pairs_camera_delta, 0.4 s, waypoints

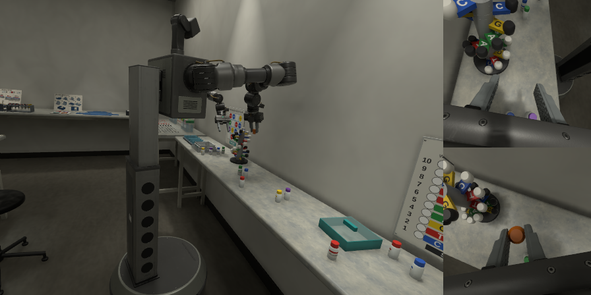R 205 -107 1370, 14 83 55, 84 20 -51, 24. L 18 -131 1650, 13 88 -45, -95 -1 -30, 58. Base. Camera 467, 9 -97 -24

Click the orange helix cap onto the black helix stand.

R: position x=-39 y=-51 z=+115 rotation rx=+1.1 ry=-6.8 rz=-1.6 grip=-24 | L: position x=+0 y=+0 z=+0 rotation rx=-0.1 ry=+0.1 rz=+0.0
